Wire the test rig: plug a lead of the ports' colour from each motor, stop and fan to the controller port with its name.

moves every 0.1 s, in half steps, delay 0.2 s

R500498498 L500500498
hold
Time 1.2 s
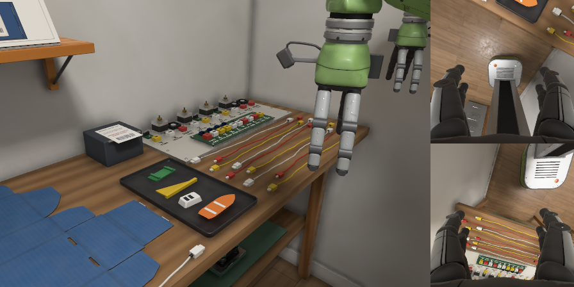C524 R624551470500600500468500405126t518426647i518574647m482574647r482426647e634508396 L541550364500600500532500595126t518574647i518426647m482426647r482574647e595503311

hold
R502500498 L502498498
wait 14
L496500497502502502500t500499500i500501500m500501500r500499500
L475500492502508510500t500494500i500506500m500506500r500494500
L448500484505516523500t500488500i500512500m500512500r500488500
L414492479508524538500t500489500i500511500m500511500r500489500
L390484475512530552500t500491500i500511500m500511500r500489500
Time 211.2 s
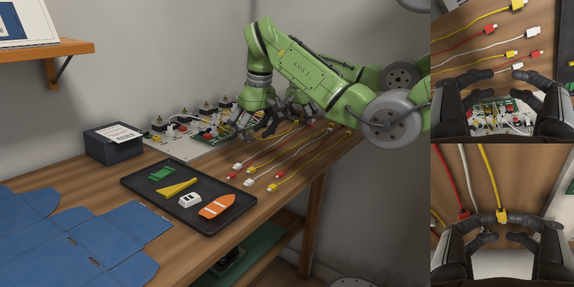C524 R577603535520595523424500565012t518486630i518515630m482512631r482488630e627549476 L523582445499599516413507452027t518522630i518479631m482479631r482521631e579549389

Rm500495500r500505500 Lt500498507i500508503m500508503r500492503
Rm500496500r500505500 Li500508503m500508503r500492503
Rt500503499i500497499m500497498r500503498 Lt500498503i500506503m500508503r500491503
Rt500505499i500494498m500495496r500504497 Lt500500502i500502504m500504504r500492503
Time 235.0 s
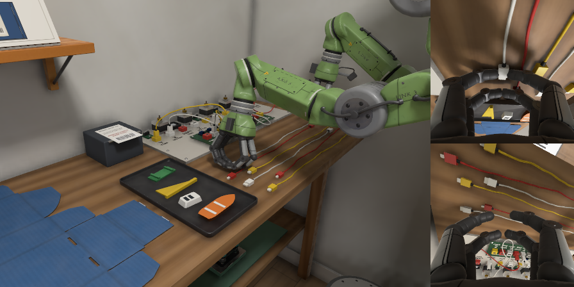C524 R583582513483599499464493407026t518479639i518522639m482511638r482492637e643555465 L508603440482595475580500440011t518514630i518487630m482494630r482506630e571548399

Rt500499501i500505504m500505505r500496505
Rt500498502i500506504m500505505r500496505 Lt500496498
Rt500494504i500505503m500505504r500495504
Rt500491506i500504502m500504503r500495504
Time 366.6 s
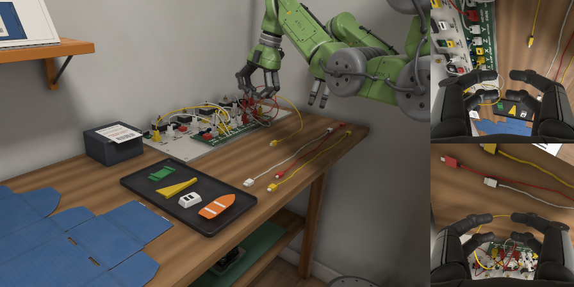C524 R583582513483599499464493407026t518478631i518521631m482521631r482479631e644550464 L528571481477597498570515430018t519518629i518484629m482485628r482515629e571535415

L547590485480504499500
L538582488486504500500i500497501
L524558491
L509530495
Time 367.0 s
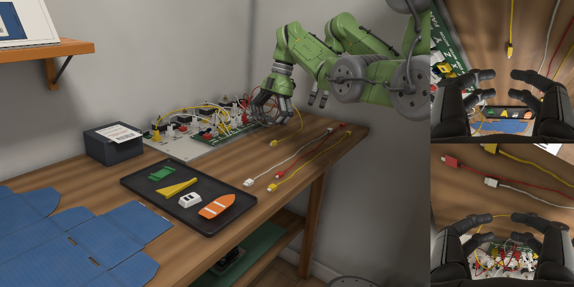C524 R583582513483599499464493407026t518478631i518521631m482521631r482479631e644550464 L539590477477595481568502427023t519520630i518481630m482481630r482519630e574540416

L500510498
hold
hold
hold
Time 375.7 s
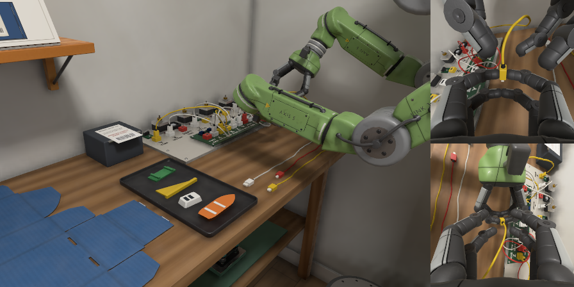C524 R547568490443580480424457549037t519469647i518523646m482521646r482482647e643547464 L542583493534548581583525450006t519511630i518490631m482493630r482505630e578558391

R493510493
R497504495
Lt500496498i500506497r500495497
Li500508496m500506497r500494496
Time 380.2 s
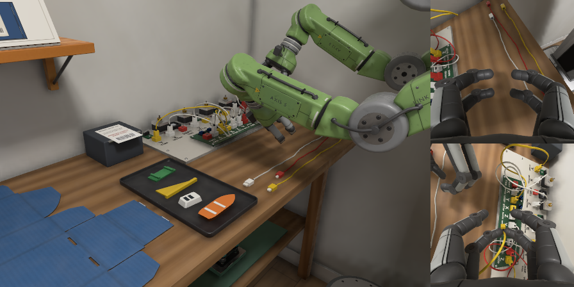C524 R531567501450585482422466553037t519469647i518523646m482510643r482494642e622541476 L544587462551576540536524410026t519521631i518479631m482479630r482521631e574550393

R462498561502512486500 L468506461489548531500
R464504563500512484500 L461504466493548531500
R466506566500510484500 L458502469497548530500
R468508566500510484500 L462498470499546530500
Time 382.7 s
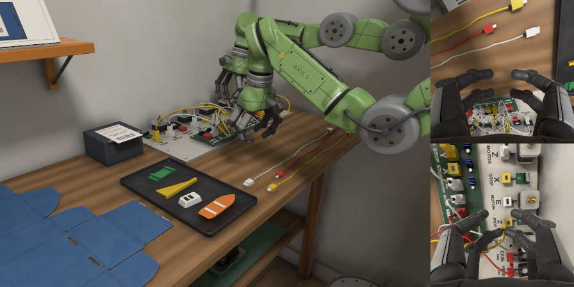C524 R510584538476596489428490568037t519469647i518523646m482510643r482494642e589520501 L523582444498599517413507452026t519521631i518479631m482479630r482521631e579552389

R486510514494496499500e471482528 Le498498502
R488510514494496499500
R495506507
R500500502
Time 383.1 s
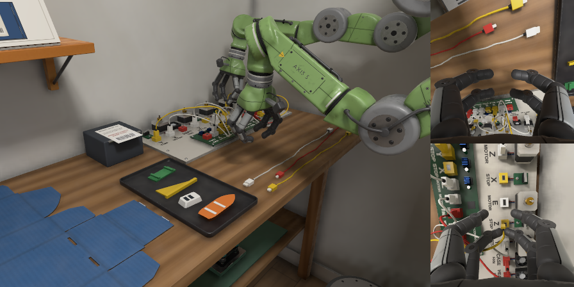C524 R507586540478596485426493567037t519469647i518523646m482510643r482494642e585517505 L523583444498599517413507452026t519521631i518479631m482479630r482521631e579552389

R505502497 L502498498
R502500498
R502500498
hold
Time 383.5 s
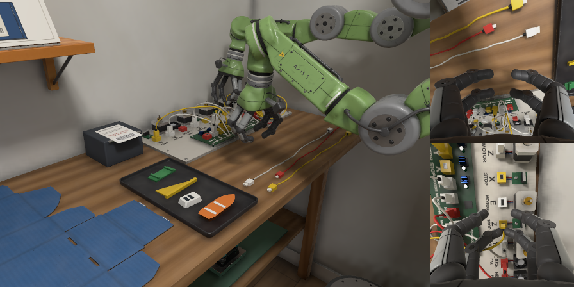C524 R506587541478596484426494566037t519469647i518523646m482510643r482494642e583516507 L523582444498599517413507452026t519521631i518479631m482479630r482521631e579552389

hold
hold
R502498498500498500500
R501500496
R500502498
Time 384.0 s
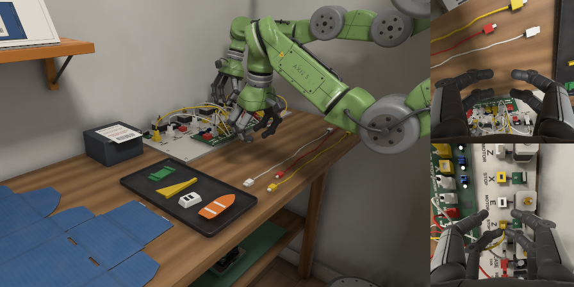C524 R506587541478596484425494566037t519469647i518523646m482510643r482494642e583516507 L523582444498599517413507452026t519521631i518479631m482479630r482521631e579552389

R502504498
R504502501
R506504501
R504504499
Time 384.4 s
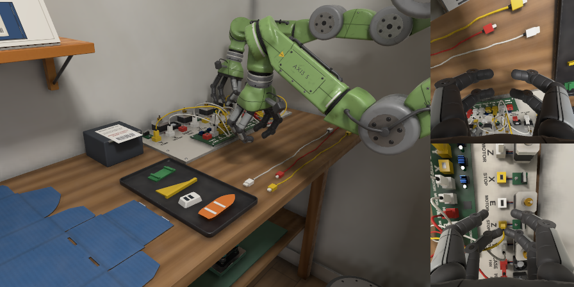C524 R506588541478596483425494566037t519469647i518523646m482510643r482494642e582516507 L523582444498599517413507452026t519521631i518479631m482479630r482521631e579552389

R504504499
hold
R502502498
hold
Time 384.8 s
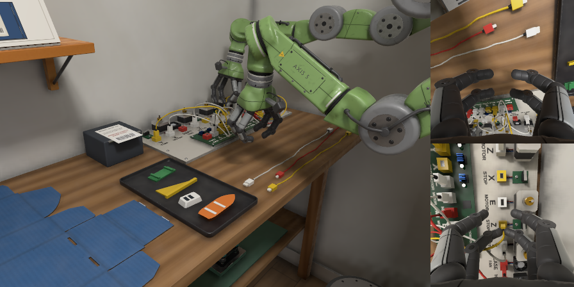C524 R506589542478596483425494566037t519469647i518523646m482510643r482494642e583516507 L523582444498599517413507452026t519521631i518479631m482479630r482521631e579552389

hold
R502510498
R502520498502498500500
R505526495
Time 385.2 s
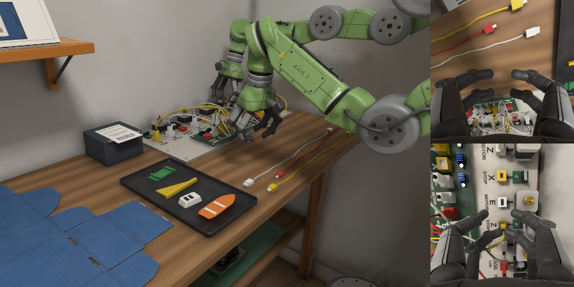C524 R506589542478596483425494566037t519469647i518523646m482510643r482494642e582516508 L523582444498599517413507452026t519521631i518479631m482479630r482521631e579552389

R507532491
R505536491498500500500
R505538491
R507530493496500499500
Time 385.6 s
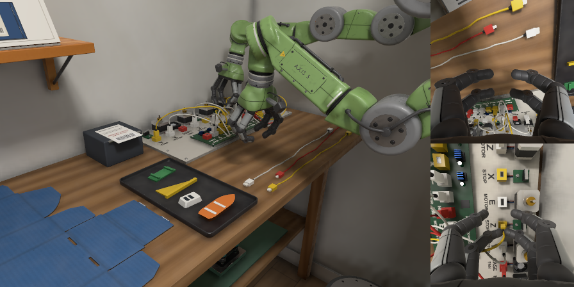C524 R506590541477596485425492565037t519469647i518523646m482510642r482494641e582517507 L523582444498598517413507452026t519521631i518479631m482479630r482521631e579552389

hold
hold
R505516495e502510502
R504504499e504512503
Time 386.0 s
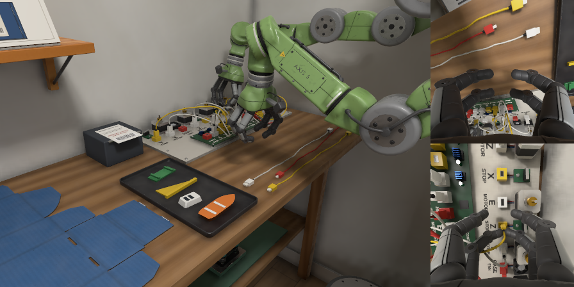C524 R506591541477596486425492565037t519469647i518523646m482511642r482494640e582518507 L523582444498598517413507452026t519521631i518479631m482479630r482521631e579552389

R502500498e504508503
R504496499e504504503
R505496497e502500500
Re500500502
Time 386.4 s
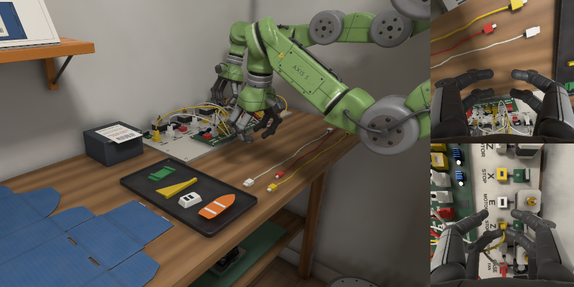C524 R506591541478596484425493565037t519469647i518523646m482511642r482494641e583519507 L523582444498599517413507452026t519521631i518479631m482479630r482521631e579552389

hold
hold
R503496496t500500495i500512488m500515490r500483492
R503494496t500491495i500518496m500538494r500454495
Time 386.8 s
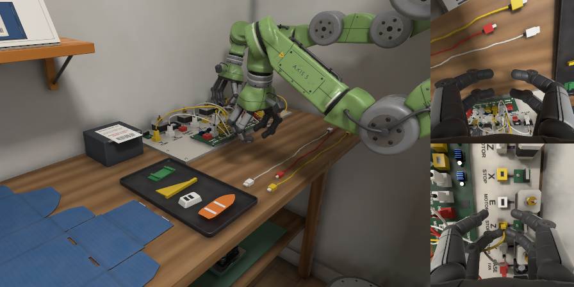C524 R506591541478596484424494565037t519469647i518523646m482511643r482494642e583520507 L523582444498599517413507452026t519521631i518479631m482479630r482521631e579552389

R505484497t500485501i500522503m500549499r500444501
R509478497t500486504i500516507m500529508r500469508
R518460503505500497500m500506507r500494507
R527442510509500491500m500494505r500507505
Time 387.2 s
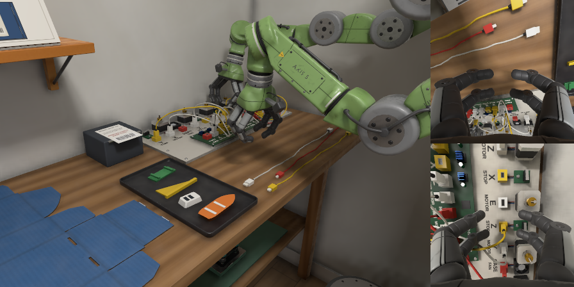C524 R506589541477596484425493565069t519458645i518543645m482550640r482450641e584520506 L523582444498599517413507452026t519521631i518479631m482479630r482521631e579552389

R538428516514500488500m500494503
R545422521517500484500e509478491
R549418524519500483500e507484495
R547416523517500482500m500499500e503478496
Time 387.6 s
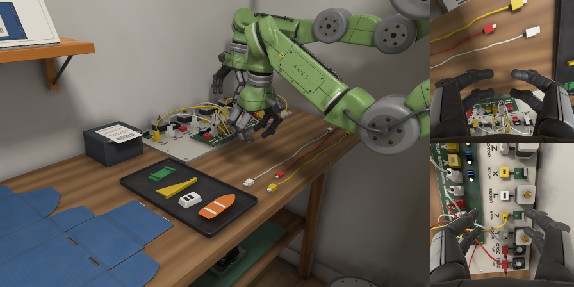C524 R512577544483598491424493565078t519453647i518547647m482548646r482452646e587517504 L523582444498599517413507452026t519521631i518479631m482479630r482521631e579552389

R538426516512500486500e502474498
R529436510509500491500
R516464502505500495500
R508486499
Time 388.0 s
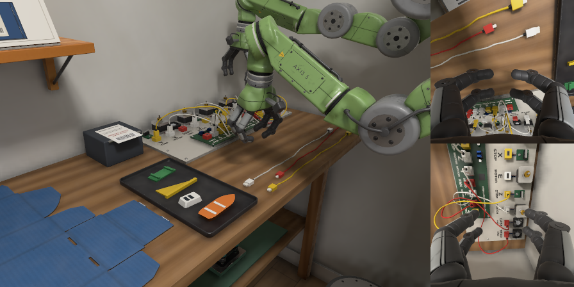C524 R521561548493600502424493564078t519453647i518547647m482547647r482453647e588512503 L523582444498599517413507452026t519521631i518479631m482479630r482521631e579552389

hold
hold
R520498487502500502500t500502500i500498500m500497500r500503500
R544496474505500505500t500507494i500492493m500492493r500509492
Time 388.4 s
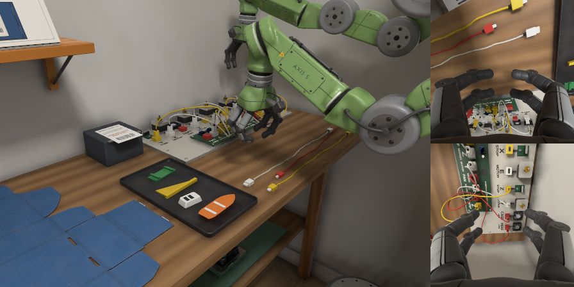C524 R522558549494600503423494564078t519453647i518547647m482547647r482453647e588511503 L523582444498599517413507452026t519521631i518479631m482479630r482521631e579552389

R569496460507500509500t500511489i500488488m500488487r500512487
R586494451508500511500t500511487i500487486m500488486r500512486
R598494442509500509500t500511490i500489490m500489491r500510491
R600496440509500509500i500490495m500489496r500510496
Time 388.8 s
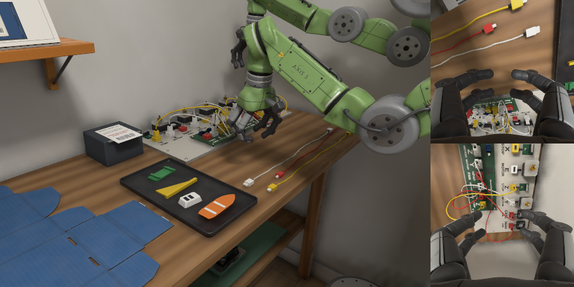C524 R530558544491599506424489564061t519461641i518538641m482538640r482463639e596518497 L523582444498599517413507452026t519521631i518479631m482479630r482521631e579552389

R602502443509500505500i500491499m500490499r500510499
R601512447508500501500t500503499i500494500m500494499r500505500
R600526453507502495500t500505500i500495500m500496500r500504500
R597542460506502487500t500507500m500498500
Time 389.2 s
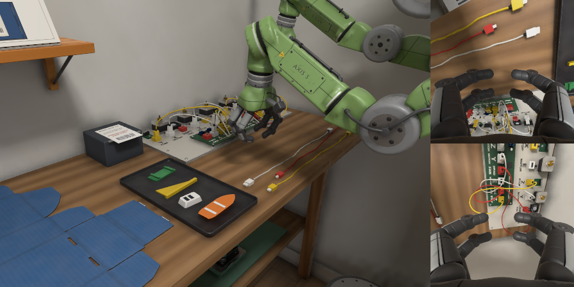C524 R553557531483597515425477562036t519472631i518524631m482523631r482477631e621532480 L523582444498599517413507452026t519521631i518479631m482479630r482521631e579552389

R594556468503504478500t500505498i500494497m500494497r500506497
R593564472502504474500t500500499i500499500m500499500r500501500
R593564474502504474500t499500500i500499500m500498500r500502500
R591562471504504472500t500506498i500490496m500490496r500510496
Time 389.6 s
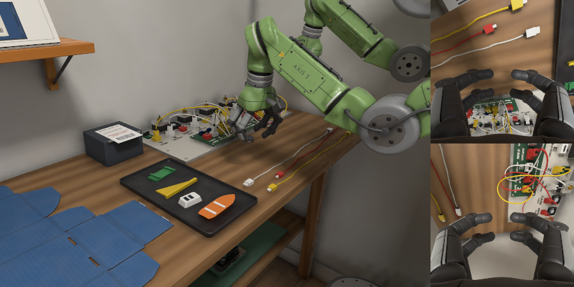C524 R573566524492598520424481563024t519478630i518518630m482518630r482481629e635541470 L523582444498599517413507452026t519521631i518479631m482479630r482521631e579552390

R589566473504504472500t500501500i500501500m500501500r500499500
R585574475504504474500t500501501m500504501
R570582480503504480500
R551584486502502484500t500500501i500503501r500497501
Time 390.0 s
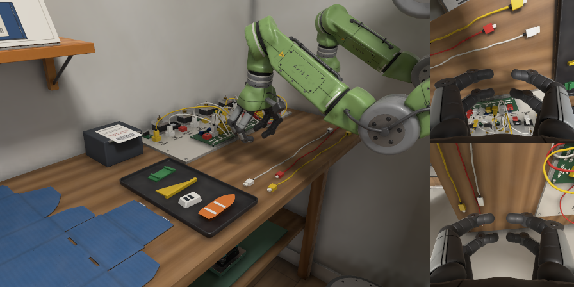C524 R592580518511597522424494565019t519480629i518515629m482515629r482484629e646546462 L523582444498599517413507452026t519521631i518479631m482479630r482521631e579552390

R530566490502502490500r500499501
R513538496
R502514498
hold
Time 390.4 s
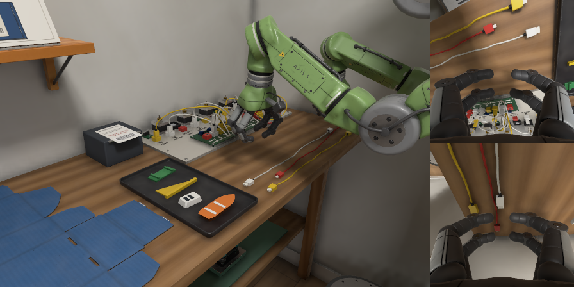C524 R601595516520595523425500566023t519480631i518520630m482520630r482480630e651552459 L523582444498599517413507452026t519521631i518479631m482479630r482521631e579552390

R500500498
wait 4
R500500500
hold
hold
R496514497e500494500
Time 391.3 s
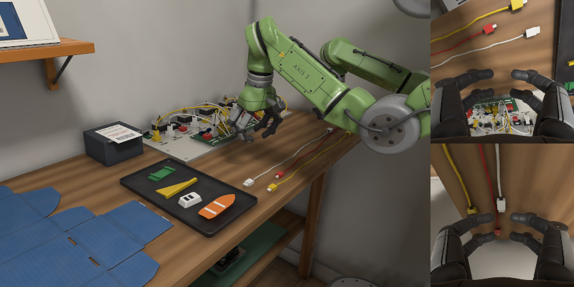C524 R601596516520595523425500566023t519480631i518520630m482520630r482480631e651552459 L523582444498599517413507452026t519521631i518479631m482479630r482521631e579552390

R494528497
R496530497
R498522500500500500500
R498512502
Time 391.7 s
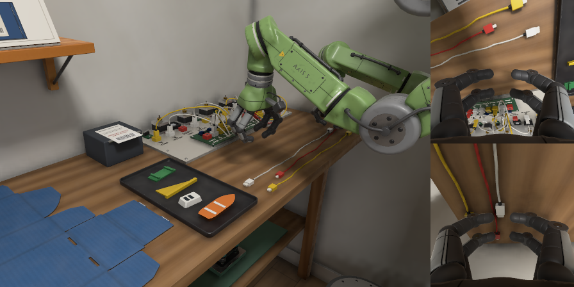C524 R600601516520595523425500566023t519480631i518520630m482520630r482480631e651552459 L523582444498599517413507452026t519521631i518479631m482479630r482521631e579552389

R495504505
R493500507
R493500507
R493502505
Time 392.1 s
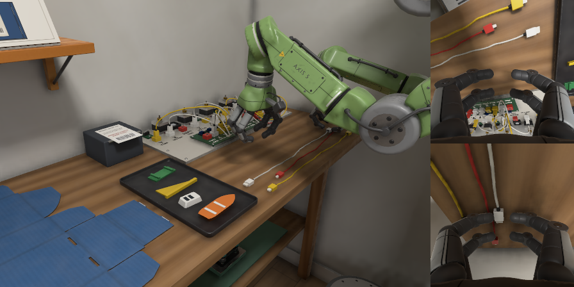C524 R599602517521595523425500566023t519480631i518520630m482520630r482480631e649553460 L523582444498599517413507452026t519521631i518479631m482479630r482521631e579552389

R493502505
R495504503
R500506500
hold
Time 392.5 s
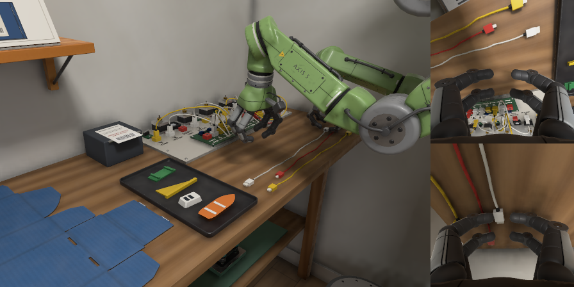C524 R597603518521595523425500566023t519480631i518520630m482520630r482480631e648553461 L523582444498599517413507452026t519521631i518479631m482479630r482521631e579552389

hold
Rt500505500i500495500m500495500r500505500
hold
Rr500505500
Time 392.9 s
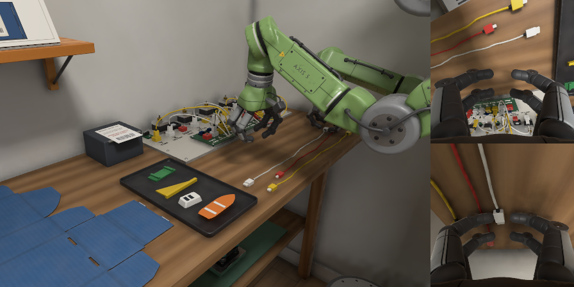C524 R597603518520595523425500566021t519481630i518519630m482519630r482481631e648553461 L523582444498599517413507452026t519521631i518479631m482479630r482521631e579552389

Rt500503501i500496501m500495501r500505500
R500500500i500496501r500505500
Rt500498500i500501500m500495500r500505500
Ri500501500m500494500r500505500
